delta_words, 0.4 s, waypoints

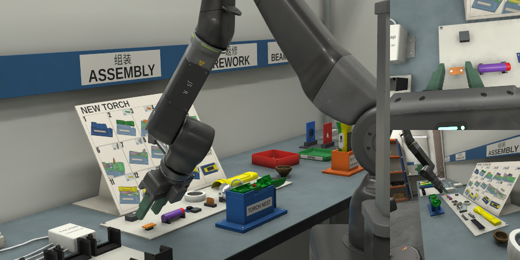R -117 389 1269, -47 78 41, 65 0 76, 38. Base. Camera 1240, -1 16 99, 100 4 0

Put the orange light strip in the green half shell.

R left 1 down 20 away 3 tipaway 0
